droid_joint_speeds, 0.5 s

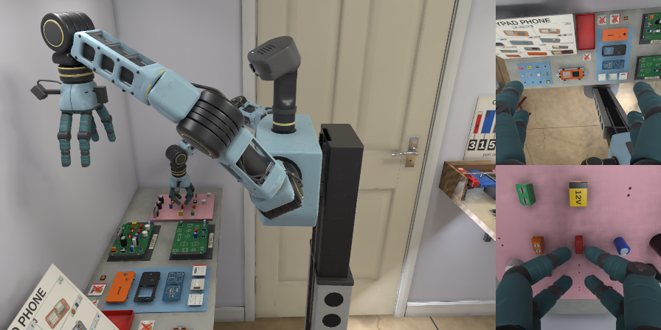R joints 92 66 -119 100 75 -69 35, 444 -389 33, 0 -20 -98, 100 7 -1, 13, tips 18 -15 131, 19 14 131, -19 15 131, -19 -15 131. L joints 153 34 -130 63 -47 115 -70, 455 295 534, 0 0 -100, 0 -100 0, 112, tips 19 66 131, 19 -66 131, -19 -66 131, -19 66 131. Torso joints 776. Base. Camera 103 998 813, 4 -91 -41, -100 -5 0

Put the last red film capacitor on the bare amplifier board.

[-0.02, 0.00, 0.00, 0.00, -0.02, 0.02, 0.01, 0.89, 0.000, 0.000, 0.000, 0.000, 0.000, 0.000, 0.000, 0.000, 0.000, 0.000, 0.000, 0.000, 0.00, 0.00, 0.00, 0.00, 0.00, 0.00, 0.00, 0.00, 0.000, 0.000, 0.000, 0.000, 0.000, 0.000, 0.000, 0.000, 0.000, 0.000, 0.000, 0.000, 0.000, 0.000, 0.000, 0.000]
